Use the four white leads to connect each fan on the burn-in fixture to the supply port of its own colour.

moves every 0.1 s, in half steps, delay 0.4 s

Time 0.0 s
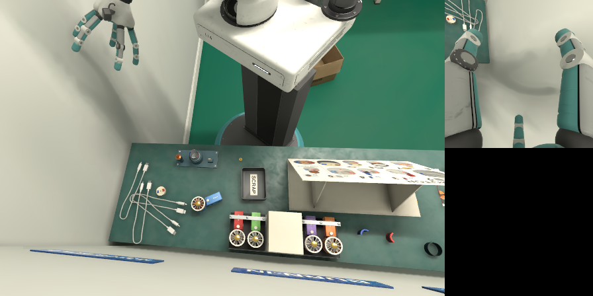C567 R396624381442564450439506579158t500410647i585472647m553573647r447573647l415472647e480496394

hold
R504498484498496499500t500504500i496501500m498497500r502497500l504501500
R511494461496488499500t500507500i493502500m496494500r504494500l507502500
R516490440497478497500t500510500i491503500m494492500r506492500l509503500
R521490422495472496500t500510500i491503500m494492500r506492500l509503500
R523488410495468496500t500509500i490503500m494492500r506492500l510503500
R524488404496464494500t500506500i490504500m494491500r506491500l510504500
R525486400496462494500t500505500i490504500m494491500r506491500l510504500
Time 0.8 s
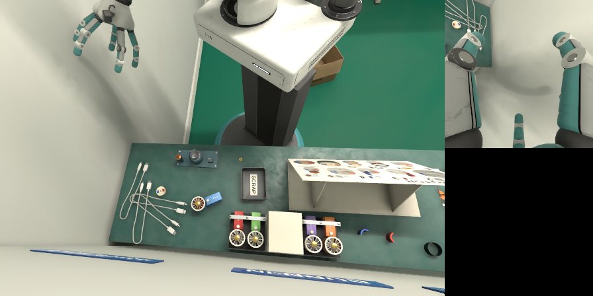C567 R398623373447564444432508573149t500417647i578474647m549567647r451567647l422474647e481495393

R525486400496460494500t500505500i490503500m494491500r506491500l510503500
R527486401498458495500t500506500i490503500m494491500r507491500l510503500
R531486402499458493500t500507500i489503500m493491500r507491500l511503500
R540486406499458491500t500508500i489503500m493491500r507491500l511503500
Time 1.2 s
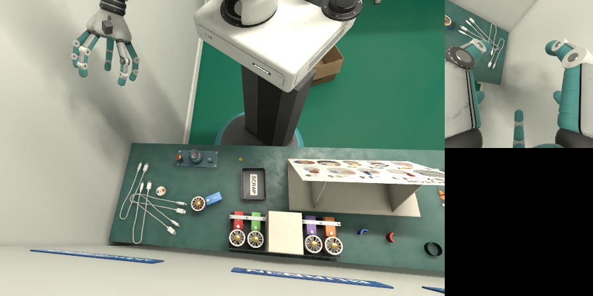C567 R404620352466564431416513553126t500427647i566479647m541556647r459556647l434479647e481495389

R551488411501460492500t500509500i489504500m493491500r507491500l511504500
R564488420503460493500t500509500i489504500m493491500r507491500l511504500
R574490429506460491500t500509500i489504500m493491500r507491500l511504500
R580490435506462490500t500509500i489504500m493490500r507490500l511504500
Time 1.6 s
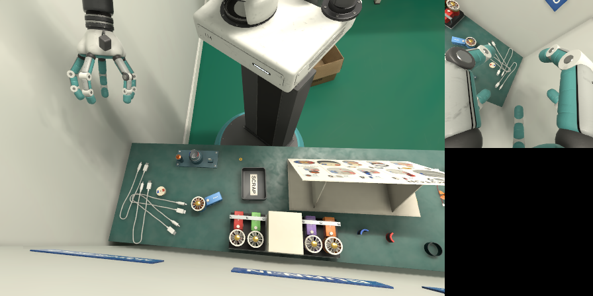C567 R412618330492565424405518525103t500435647i554482647m533546647r467546647l446482647e478496384

R583490439506462491500t500510500i489504500m493490500r507490500l511504500
R586492442507458492500t500510500i489503500m493491500r506491500l511503500
R586492442509456493500t500511499i494502499m496495499r503495499l506502499
R585492439510456496500t500511499i495501499m497496499r502496499l505501499
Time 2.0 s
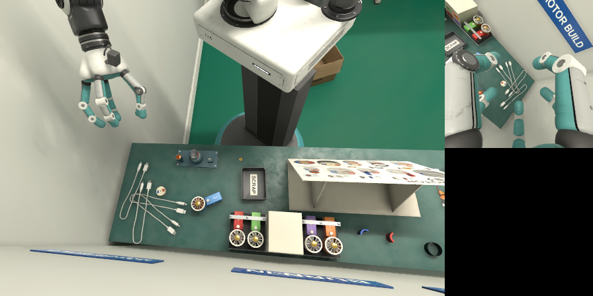C567 R426616316515568428403523501081t500445647i543486647m527537647r474537647l457486647e479496380

R587492440512456498500t500511500
R587492440512456498500t500503499i493502498m496494498r505494498l507502498
R587490440511456500500t500513494i478507490m487482490r514482490l522507490
R584490441512456503500t500502500i501500500m501501500r500501500l499500500
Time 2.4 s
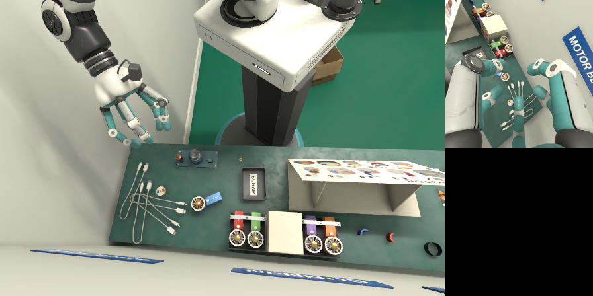C567 R445615303539571442408529473057t500458647i532490647m520527647r480527647l468490647e481496375

R583490443511456504500t500504499i497501499m498498499r502498499l503501499
R577492449510462506500t500510497i491503496m494492496r505492496l509503496
R567494456508468507500t500499502i507498503m504506503r496506503l493498503
R555494466504474506500r494508504
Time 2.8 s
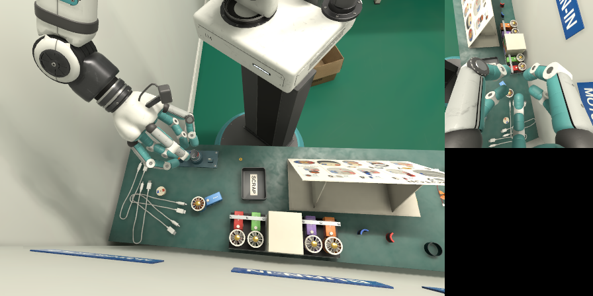C567 R464613290555576465421532447031t500470643i519493642m512517642r488517642l481493642e482497367

R540494475503480503500m508511505r492511505
R522494487502488501500t500497501
R508496497
R501498503500500500500
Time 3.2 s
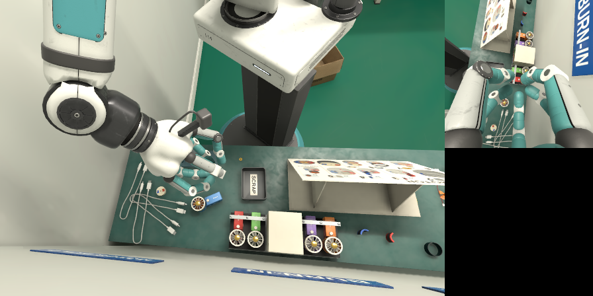C567 R482612278557581488438533429038t500471646i524492645m515521645r485521645l476492645e485499357

hold
hold
B499497504
B496490513
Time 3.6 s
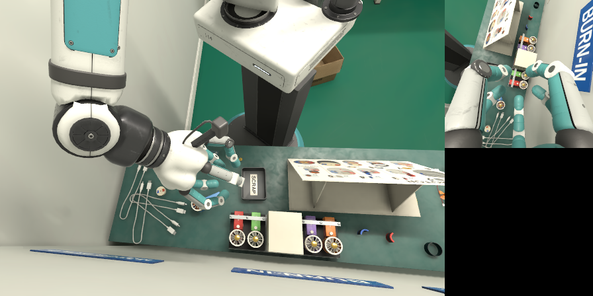C567 R485612276557582492442534426047t500468647i530490647m518526646r481526646l470490647e486500355

B492480526
B489470539
B487461551
B484454560
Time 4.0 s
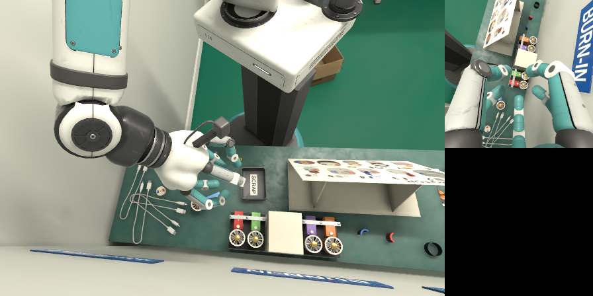C567 R486612277557582493443534425048t500468647i530490647m518526647r481526646l470490647e486500356

B483448567
B482445571
B482444573
B482445573
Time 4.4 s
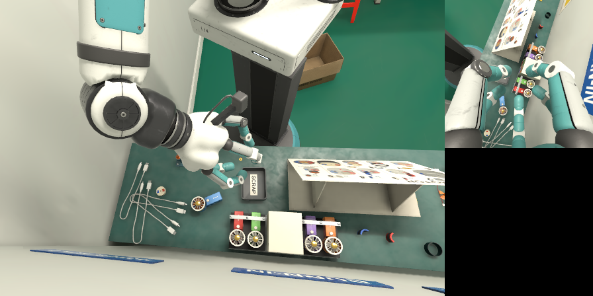C567 R496612290558582501455534418048t500468647i530490647m518526647r481526646l470490647e484500368

B483447570
B484452564
B486458555
B488466545
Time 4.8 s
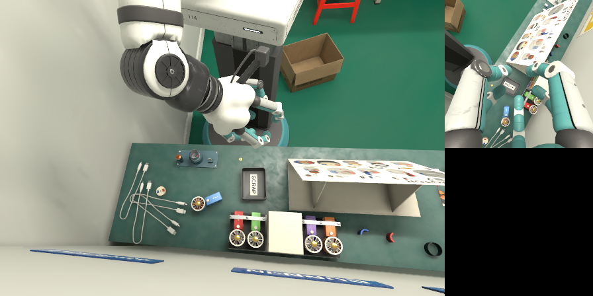C567 R505612308556582512471534410048t500468647i530490647m518526647r481526646l470490647e480500380

B491475534
B495484521
hold
hold
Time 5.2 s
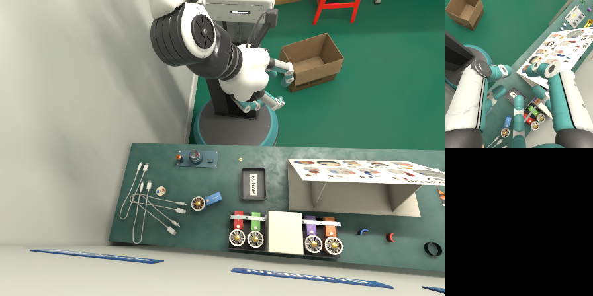C567 R511612327553582522488534407048t500468647i530490647m518526647r481526646l470490647e473500393

hold
hold
hold
hold
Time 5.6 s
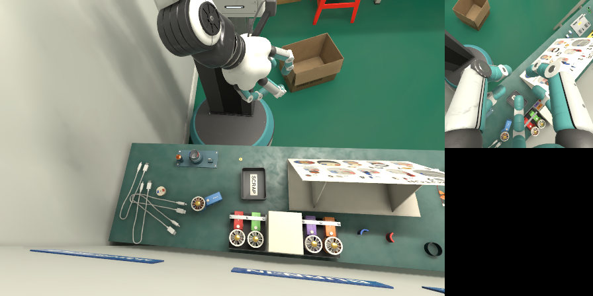C567 R512612332552582525493533406048t500468647i530490647m518526647r481526646l470490647e469500397

hold
hold
hold
R499502504
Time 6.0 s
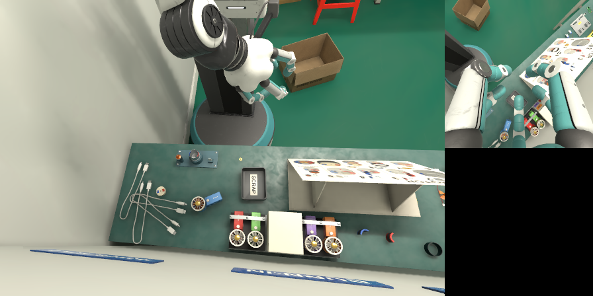C567 R512612332552582525493534406048t500468647i530490647m518526647r481526646l470490647e470500397

R497514503e500516500
R497528503e500534500
R499542504e500544500
R499550502e502546494
R499550504e500544494
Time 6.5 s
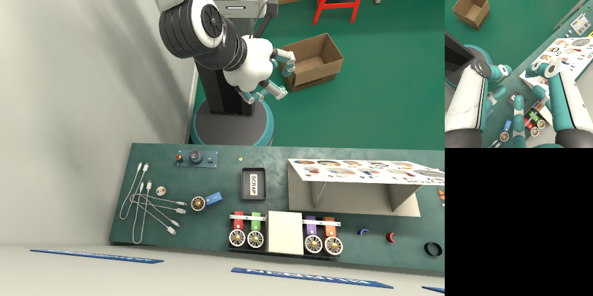C567 R512612332552582525493534406048t500468647i530490647m518526647r481526646l470490647e470500397

R497540503e501540498
R497536503e500538500
R497534501e500540500
R499536502e500540500
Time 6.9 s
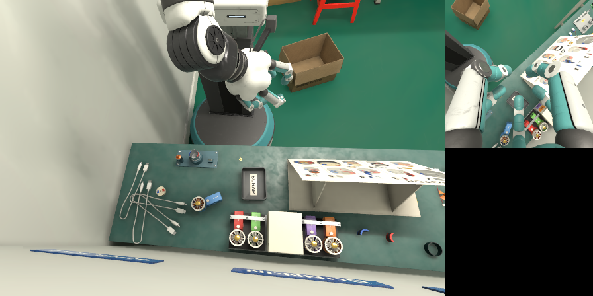C567 R512621332552582525493534406048t500468647i530490647m518526647r481526646l470490647e470509397

R499538504e500540500
R499538504e500540500
R497530503e500540504
R497518501e499530508
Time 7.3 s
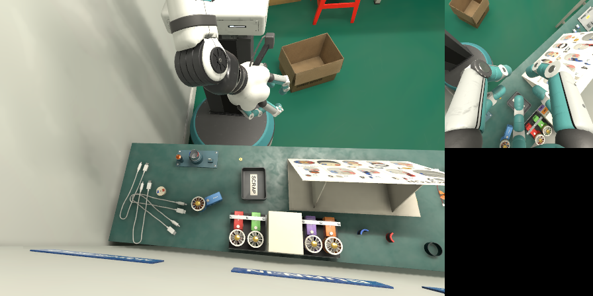C567 R512630332552582525493534406048t500468647i530490647m518526647r481526646l470490647e470517396

hold
R499498504
hold
hold
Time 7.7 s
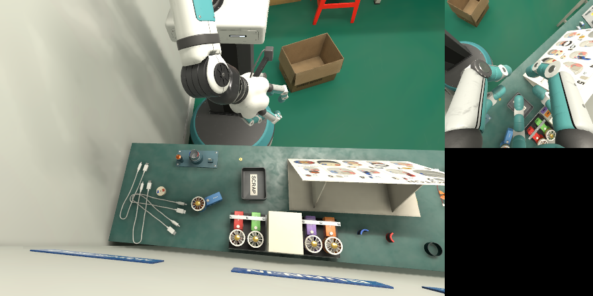C567 R512639332552582525493534406048t500468647i530490647m518526647r481526646l470490647e470526397

hold
R519494486
R541490469498498499500
R557486454499496497500
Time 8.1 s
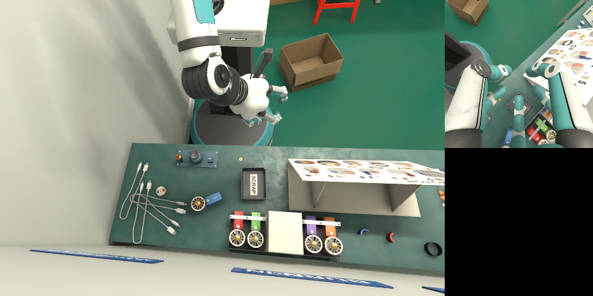C567 R512639332552582525493534406048t500468647i530490647m518526647r481526646l470490647e470528398

R567484447
R576482440497498497500
R579480437
R581482438498500495500
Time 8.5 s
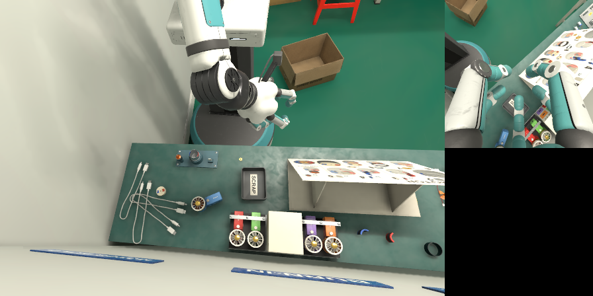C567 R520638325552581526494533406048t500468647i530490647m518526647r481526646l470490647e472530393

R582488436499502493500
R582496436499502493500
R582502436498502495500
R582504436498502495500
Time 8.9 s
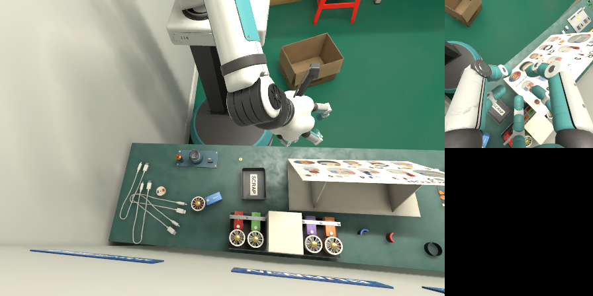C567 R535634313553581526496533406048t500468647i530490647m518526647r481526646l470490647e478535386

R582506436497504492500
R582508436495504491500
R581508438495504491500
R576508440493504491500
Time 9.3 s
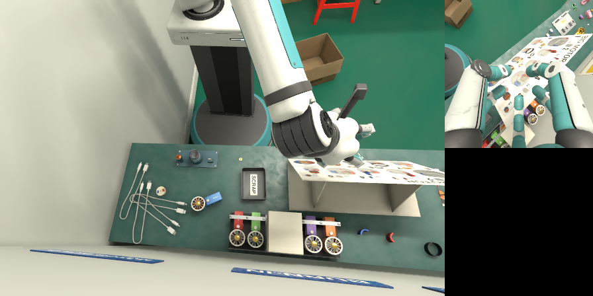C567 R554634299556579525496532405048t500468647i530490647m518526647r481526646l470490647e486545374

R569512446493504491500
R550526462499504493500
R530540480503506497500
R512542492505506498500
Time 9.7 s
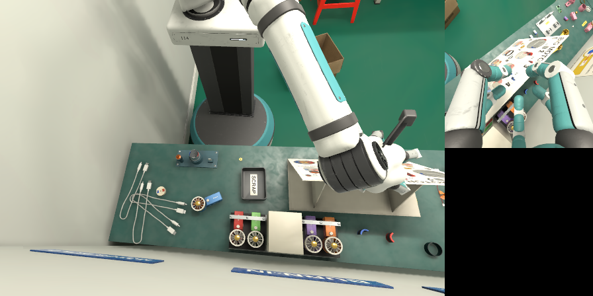C567 R575637283561577522496530405048t500468647i530490647m518526647r481526646l470490647e496566361

R502534501507504499500
R497520503
R497506503500502500500
hold
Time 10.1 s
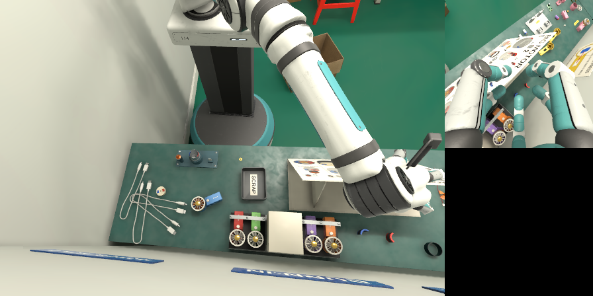C567 R583644277563575521494532405048t500468647i530490647m518526647r481526646l470490647e501582356

hold
hold
hold
R496496505
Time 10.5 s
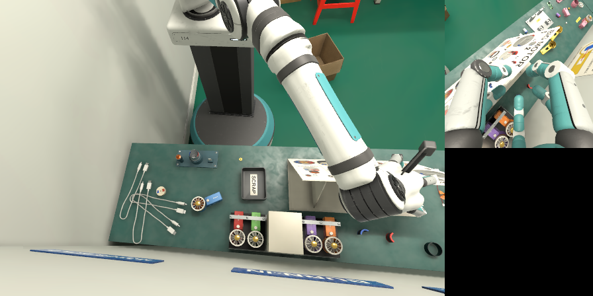C567 R583647277563574521493533406048t500468647i530490647m518526647r481526646l470490647e501583355

R495494507
hold
hold
hold
R499514513
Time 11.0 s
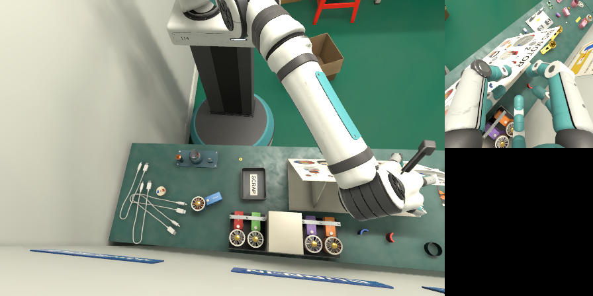C567 R582647277563574521493533406048t500468647i530490647m518526647r481526646l470490647e501582356

R500532522
R498540525
R499538523
R500534522
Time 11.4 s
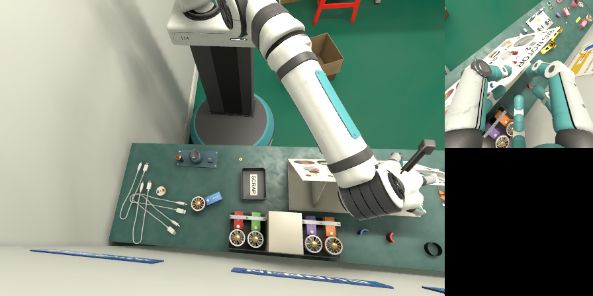C567 R582647277563574521493533406048t500468647i530490647m518526647r481526646l470490647e501582356

R499528519
R497514512
hold
hold
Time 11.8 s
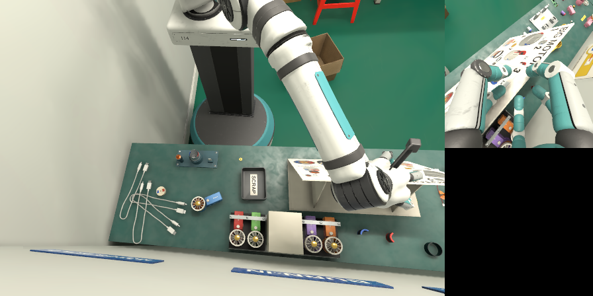C567 R583656282564574521493533406048t500468647i530490647m518526647r481526646l470490647e501579357

Rt500502500i498500500m499499500r501499500l502500500
R499498502t500505500i495501500m497496500r503496500l505501500
R497498501t500505500
Rt500505500i495502500m497496500r503496500l505502500
Rt500505500i495502500m497496500r503496500l505502500
Rt500505500i495502500m497496500r503496500l505502500
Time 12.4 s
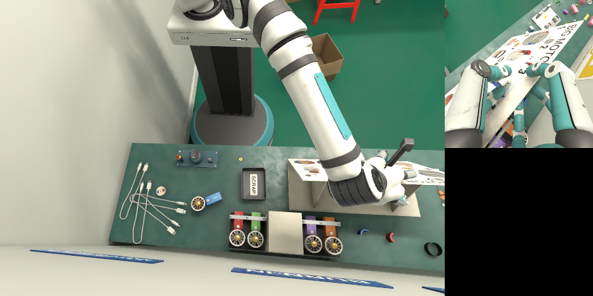C567 R583659283563574521493533406046t500469647i529490647m518525647r482525647l471490647e501579357

Rt500505500i495502500m497496500r503496500l505502500
Rt500505500i495502500m497496500r503496500l505502500
Rt500505500i495502500m497496500r503496500l505502500
Rt500505500i495502500m497495500r503496500l506502500
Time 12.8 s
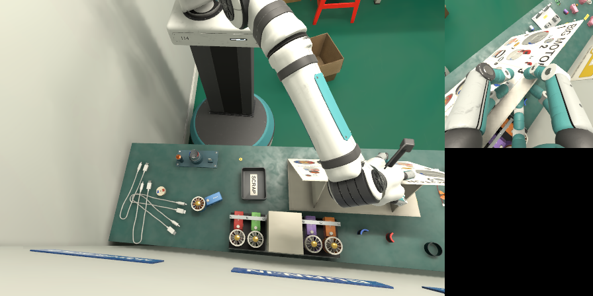C567 R583659283563574521493533406036t500475647i524492647m515521647r485521647l476492647e501579357

Rt500505500i495502500m497495500r503496500l506502500
Rt500505500i494502500m497495500r503495500l506503499
Rt500505500i494502500m500499500r503495500l507503499
Rt500505500i494502500m500500499r503495500l507503499
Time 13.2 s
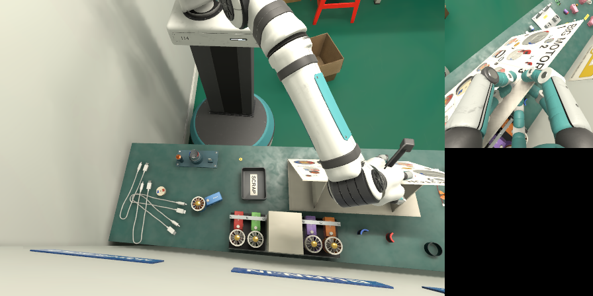C567 R583659283563574521493533406022t500482647i518494647m511516647r488516647l482494647e501579357

Rt500505500i494502499r501499499l507503499
Rt500506499i492502501l508504500
Rt500507499i492502501l509504500
Rt500505497i492502495m496494497r504493497l508503495
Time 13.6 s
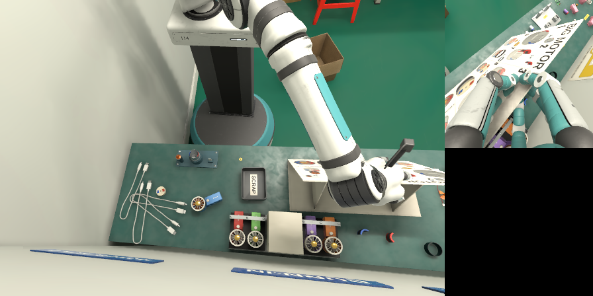C567 R583659283563574521493533406014t500488647i512496648m510514648r491512648l487495648e501579357

Rr505492497l508503493
hold
R497498501l507503494
Rt500504497i494502495l506503495
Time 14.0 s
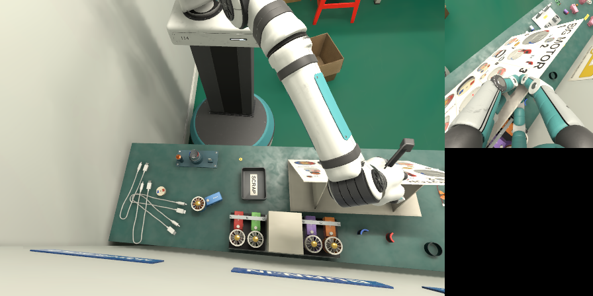C567 R583659283563574521493533406013t500490649i509498651m510515647r492513647l490496651e501579357

R497496501
R498498499i494502496l506504496
Rt500503498
hold
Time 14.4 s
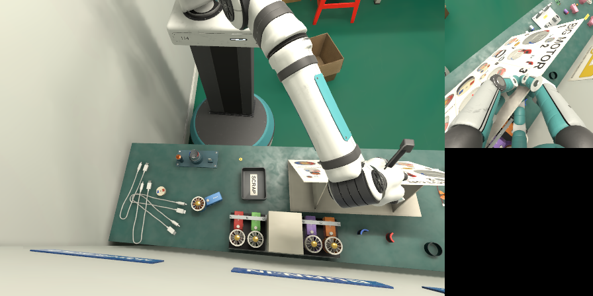C567 R583659283563574521493533406010t500490647i509498648m509514647r493512648l490496648e501579357

R497498501
R498498499i495502497
Rl505504497
Rl505505497
R497498501i495503497
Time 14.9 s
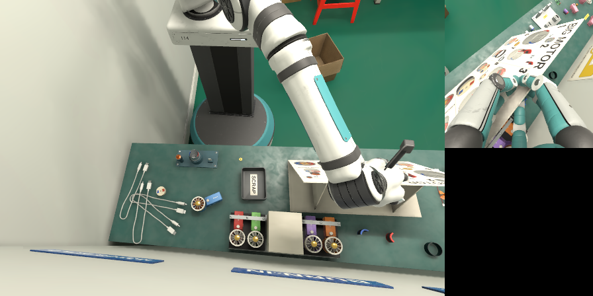C567 R583660283563574521493533406010t500490646i509498647m509513647r494511648l489496648e501580357

hold
R498500499t500503498
Rl504505497
hold
hold
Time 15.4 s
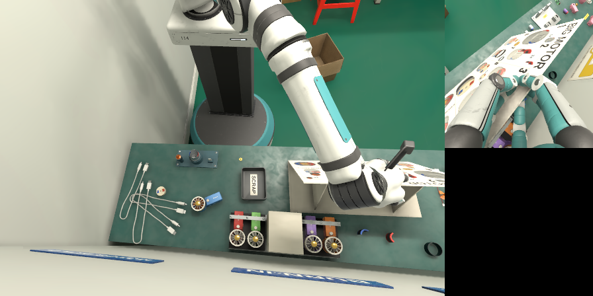C567 R583659282563574521493533406010t500490646i510498647m509513647r494511648l489495648e501581357

hold
Rt500503498
R498498506i496503497
R500494511497500501500l503506497
R500490517494500500500
R500486526491500501500
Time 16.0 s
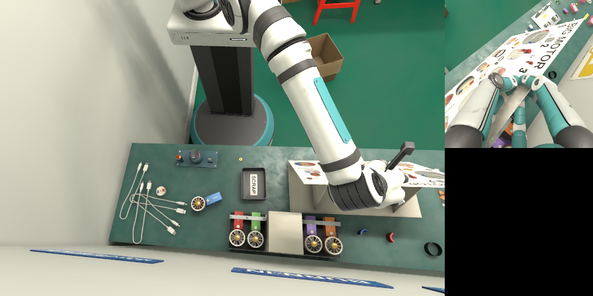C567 R583660282564574521493533406010t500490646i510498647m509513647r494511648l489495648e501581356

R501482535488500502500t500502498i496503497
R501478541485500500500
R502474548480500501500
R504470560475500503500
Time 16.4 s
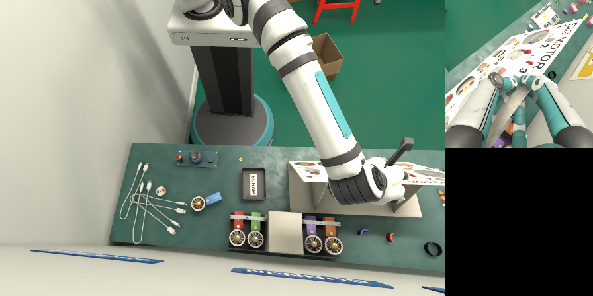C567 R583659284564575519492531405010t500490646i510498647m508514647r494512648l489496647e501577358

R504460566473500502500
R501446567475500503500r503493496
R502434559480498503500
R503424551487498501500
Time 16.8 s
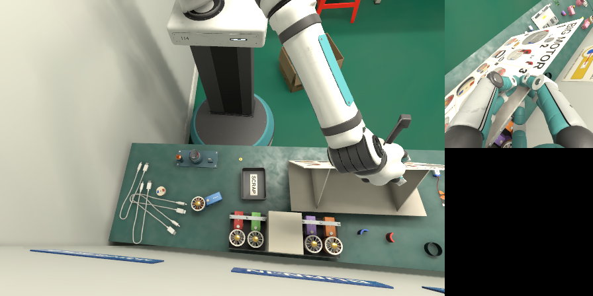C567 R584654294563578507492516402011t500490645i510498647m508514647r493512648l489496647e500558369

R504426549
R509436558499498502500
R514452568
R518470578502496501500
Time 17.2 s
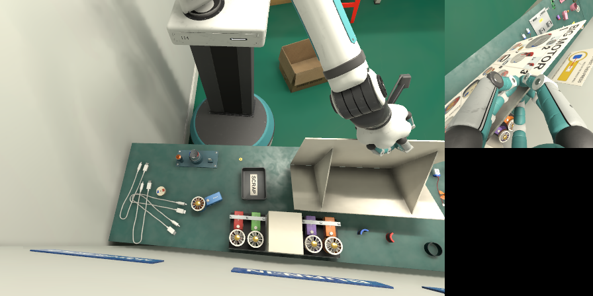C567 R585643305562579496492501400010t500490645i510498647m508513647r493512648l489497647e498545381

R518484585503494499500
R519492585503494499500
R519492585503494499500
R519492585502494501500
